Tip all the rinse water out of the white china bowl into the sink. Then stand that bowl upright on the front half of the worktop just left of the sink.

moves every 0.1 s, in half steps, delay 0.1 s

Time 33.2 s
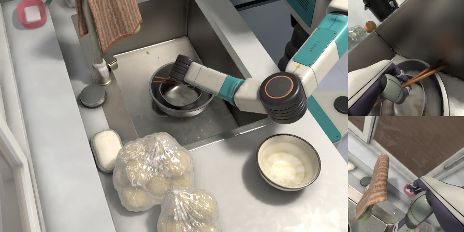C554 R453657496500600500406500465093t515490622i521603619m504605623r487605619l472601598e498651573 L510770479505600500497500400000t516456619i523442622m506446621r492470572l484469562e562696406

Lr500501496
L498498502m500501500r500501496l501500498
L495498505500496500500r500500496
L491496507500492500500r500500496l500499499
L489494509500490500500t500499500
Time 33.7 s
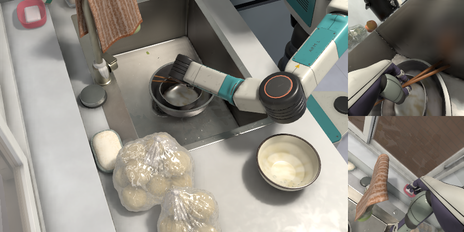C554 R452657496500600500406500465093t515490622i521603619m504605623r487605619l472601598e498651573 L509770480505600500499500400000t516456619i523442622m506447621r492471567l484470558e561696406

L489494511500490500500r500500497
L488494513500490500500i500501500r500500497
L486496512500488500500e491490505
L486498512500488502500
L488498515500488502500t500497499i500502499m500502499
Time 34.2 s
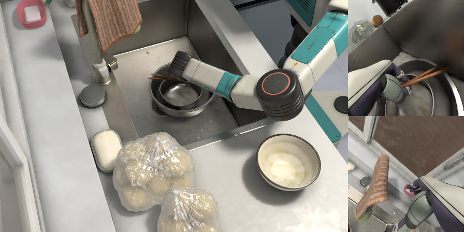C554 R452657496500600500406500465093t515490622i521603619m504605623r487605619l472601598e498651573 L506769483505600501510500400000t516456619i523443622m506447621r492472565l483469557e560695408

L488498517500488500500
L488498517500488500500i500501500
L488500515500488500500
L490498513500488500500i500501500
L490498515500486500500
